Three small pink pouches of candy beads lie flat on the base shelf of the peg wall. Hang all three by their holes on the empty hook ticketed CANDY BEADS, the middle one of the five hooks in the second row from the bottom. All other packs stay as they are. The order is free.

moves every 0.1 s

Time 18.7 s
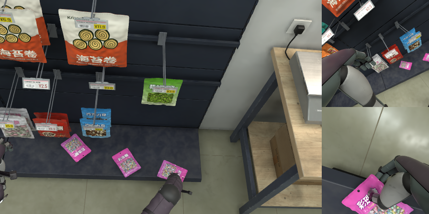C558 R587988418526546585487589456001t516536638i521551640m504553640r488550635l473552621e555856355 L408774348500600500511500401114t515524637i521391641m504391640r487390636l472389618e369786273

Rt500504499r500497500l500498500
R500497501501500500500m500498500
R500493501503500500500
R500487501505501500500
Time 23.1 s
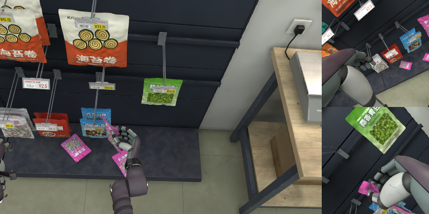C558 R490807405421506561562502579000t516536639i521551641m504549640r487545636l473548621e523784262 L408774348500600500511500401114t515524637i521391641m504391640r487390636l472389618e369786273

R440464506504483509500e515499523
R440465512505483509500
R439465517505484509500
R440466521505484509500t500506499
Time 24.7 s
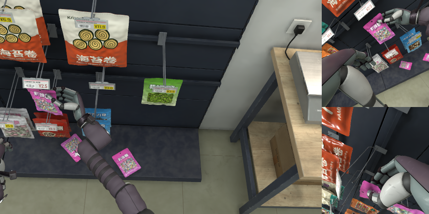C558 R431775422405472511512500599000t516535639i521550640m504549641r487544636l473547621e523785310 L408774348500600500511500401114t515524637i521391641m504391640r487390636l472389618e369786273

hold
hold
hold
Rt500508498
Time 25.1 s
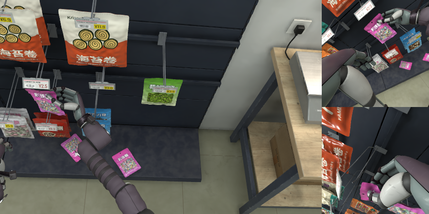C558 R431775422405472511512500599000t516535640i521550640m504549641r487544636l473547621e523785310 L408774348500600500511500401114t515524637i521391641m504391640r487390636l472389618e369786273

hold
Ri499495498
Rl500499500
hold
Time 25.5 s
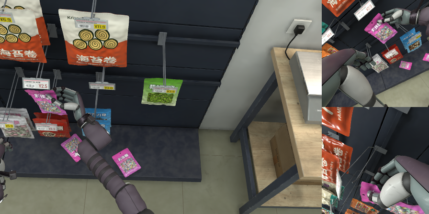C558 R431775422405472511512500599000t516535640i521550640m504549640r487544636l473547621e523785310 L408774348500600500511500401114t515524637i521391641m504391640r487390636l472389618e369786273

hold
hold
hold
hold
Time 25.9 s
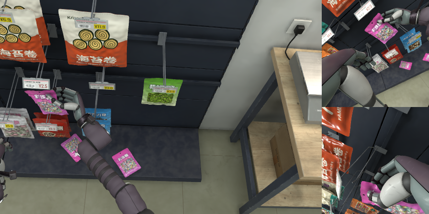C558 R431775422405472511512500599000t516535640i521550640m504549640r487544636l473546621e523785310 L408774348500600500511500401114t515524637i521391641m504391640r487390636l472389618e369786273

hold
hold
hold
hold
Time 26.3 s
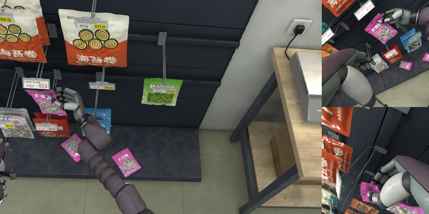C558 R431775422405472511512500599000t515534640i521549640m504549640r487544636l473546621e523785310 L408774348500600500511500401114t515524637i521391641m504391640r487390636l472389618e369786273

hold
hold
R502489500500501502500
R503480502500501503500
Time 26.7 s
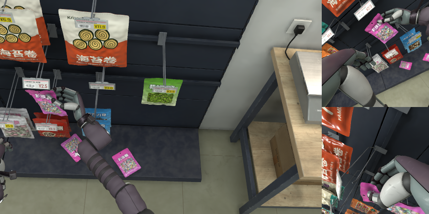C558 R431774423405472511512500599000t515534640i521549640m504549640r487544636l473546621e523785310 L408774348500600500511500401114t515524637i521391641m504391640r487390636l472389618e369786273

R503475502
R502478502
R501481501
R501483502r500499500
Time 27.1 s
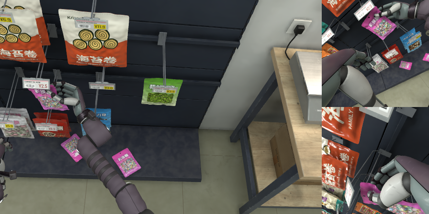C558 R432766424405470512512500599000t515535640i521549640m504549640r487544636l473546621e523785310 L408774348500600500511500401114t515524637i521391641m504391640r487390636l472389618e369786273

R500489504
R500495506501500501500t501509497
R500500508
R500501508
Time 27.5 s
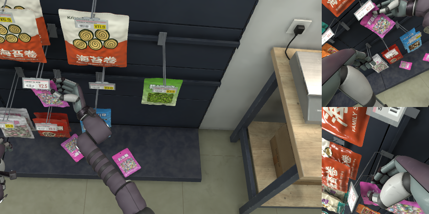C558 R432764426406469512512500599000t515534640i521549640m504549641r487543636l473546621e522786312 L408774348500600500511500401114t515524637i521391641m504391640r487390636l472389618e369786273

R500501508500501501500
R500503509500502502500
R499504512501504503500
R499505515501506505500
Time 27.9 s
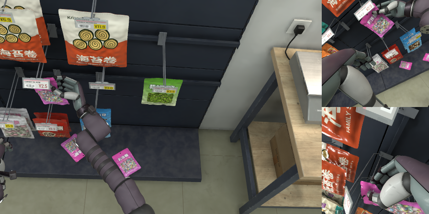C558 R431765430406467514514500599000t516535640i521549640m504549641r487543636l473546621e521786315 L408774348500600500511500401114t515524637i521391641m504391640r487390636l472389618e369786273

R499504520502508507500i500495499
R498504525501509508500
R498503528502510508500
R497503528501510507500
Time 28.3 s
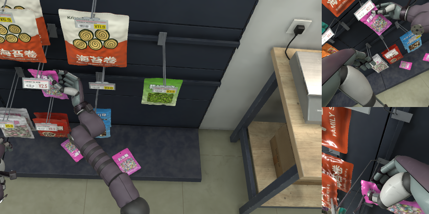C558 R431766439412459522525499597000t515535640i522550641m504549641r487543636l473546621e516788321 L408774348500600500511500401114t515524637i521391641m504391640r487390636l472389618e369786273

R498502524501508506500
R498501518501506504500
R499499510m501497499
hold
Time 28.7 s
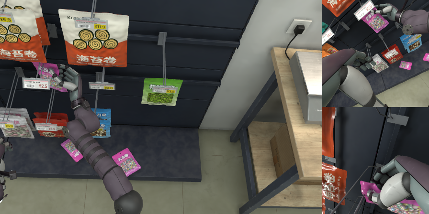C558 R430767447416454529532500595000t516535640i522550641m504550641r487543636l473546621e511790326 L408774348500600500511500401114t515524637i521391641m504391640r487390636l472389618e369786273

hold
Rm500497498
hold
hold
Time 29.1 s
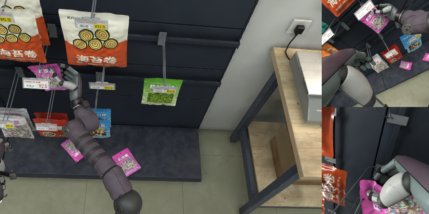C558 R430767447416454529533500594000t517535640i522550641m504549640r487543636l473546621e510790327 L408774348500600500511500401114t515524637i521391641m504391640r487390636l472389618e369786273

hold
hold
hold
hold
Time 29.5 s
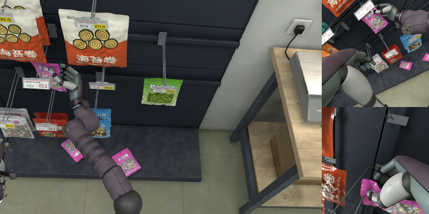C558 R430767447416454529533500594000t517535640i522550641m504548640r487543636l473546621e510790327 L408774348500600500511500401114t515524637i521391641m504391640r487390636l472389618e369786273

hold
hold
hold
hold
